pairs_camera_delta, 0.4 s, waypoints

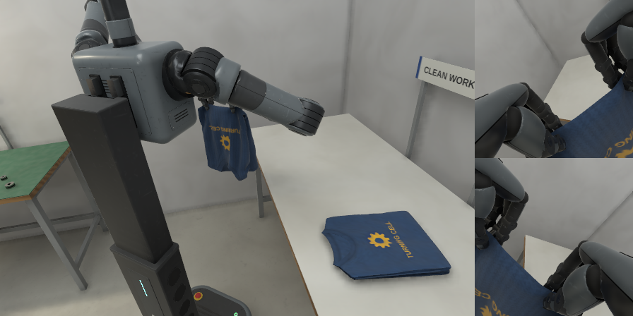R -14 -209 1178, 7 77 63, 33 -61 72, 2, tips 15 34 125, 24 51 125, 6 53 126, -13 48 121. L -123 -230 1239, 24 81 54, -59 56 -58, 3, tips 17 -34 124, 24 -53 126, 6 -53 126, -13 -48 121. Base. Camera 1655, -11 -86 -51

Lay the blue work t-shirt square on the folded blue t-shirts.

R: position x=+1 y=+0 z=+1 grip=-2 thumb thumb_x=+4 thumb_y=+25 thumb_z=-9 index index_x=-1 index_y=-12 index_z=-5 middle middle_x=+0 middle_y=-8 middle_z=-4 ring ring_x=+0 ring_y=+0 ring_z=+0 | L: position x=+1 y=+0 z=+1 rotation rx=-0.5 ry=-0.3 rz=-0.3 grip=-3 thumb thumb_x=+2 thumb_y=-23 thumb_z=-9 index index_x=-1 index_y=+15 index_z=-6 middle middle_x=+0 middle_y=+9 middle_z=-4 ring ring_x=+0 ring_y=+0 ring_z=+0 | base forward=-25 left=+2 turn_left=-12.0
